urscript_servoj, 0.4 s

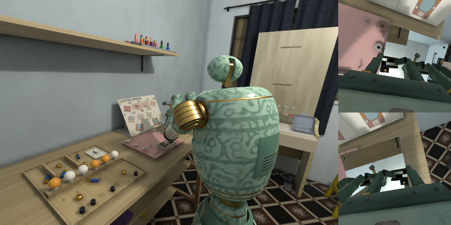R joints 59 6 -14 89 81 -142 61, 635 -155 113, 32 22 -92, 30 -94 -12, 63. L joints 60 -15 -33 83 60 -145 115, 592 -22 113, 39 0 -92, 32 -94 13, 64. Torso joints 230. Base. Camera -353 656 500, 79 -56 -26, -57 -82 5
servoj([1.0348, 0.1039, -0.2456, 1.5448, 1.4153, -2.4718, 1.0620]) # right
rq_move(109) # right
servoj([1.0541, -0.2663, -0.5828, 1.4484, 1.0393, -2.5385, 2.0113]) # left
rq_move(106) # left
set_torso([0.230])
set_base([0.000, 0.000, 0.0000])

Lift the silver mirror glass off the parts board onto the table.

servoj([1.0654, 0.1354, -0.2016, 1.3773, 1.3121, -2.2724, 0.8028]) # right
rq_move(114) # right
servoj([1.2090, -0.2671, -0.7394, 1.1554, 0.9771, -2.1661, 1.9267]) # left
rq_move(110) # left
set_base([0.000, 0.000, 0.0002])
